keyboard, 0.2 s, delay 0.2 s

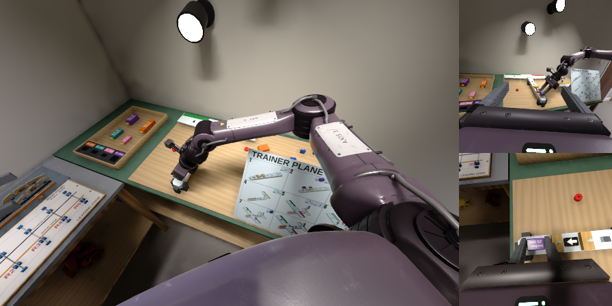R -213 552 353, -51 84 18, 34 0 94, 36. L -508 329 155, 66 7 75, 75 -11 -65, 110. Base. Head -20 50. Camera 657, 0 77 64, 100 0 0

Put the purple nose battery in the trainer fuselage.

R> f1 s1 x10
